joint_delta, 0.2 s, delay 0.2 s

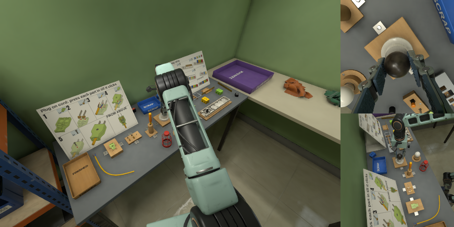R joints -6 65 -14 51 14 66 79, 700 0 885, 0 0 -100, 100 9 0, 41. Torso joints 378. Camera 0 117 1519, 71 -16 -68, -22 -97 0

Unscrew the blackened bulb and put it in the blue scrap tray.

R542494598499405494008491
